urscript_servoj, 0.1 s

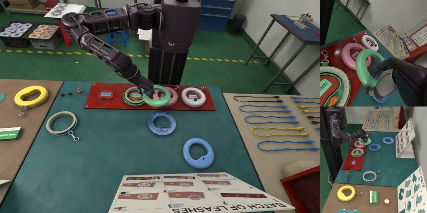R joints 79 74 -95 130 100 -49 -42, 338 -158 108, 3 0 -100, 3 100 0, 22, tips 13 21 105, 20 55 105, 6 57 105, -8 35 47, -18 35 43. Torso joints 649. Base. Camera 854 -172 648, -63 11 -77, 6 99 10
servoj([1.3839, 1.2979, -1.6559, 2.2695, 1.7508, -0.8600, -0.7356])
rq_move(185)
set_thumb([0.013, 0.021, 0.105])
set_index([0.020, 0.055, 0.105])
set_middle([0.006, 0.057, 0.105])
set_ring([-0.008, 0.035, 0.047])
set_little([-0.018, 0.035, 0.043])
set_torso([0.649])
set_base([0.000, 0.000, 0.0000])

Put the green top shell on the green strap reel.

servoj([1.3758, 1.2998, -1.6575, 2.3130, 1.7253, -0.8565, -0.7146])
rq_move(232)
set_thumb([0.015, 0.033, 0.102])
set_index([0.019, 0.048, 0.103])
set_middle([0.005, 0.051, 0.103])
set_little([-0.018, 0.036, 0.043])
set_base([0.000, 0.000, -0.0001])
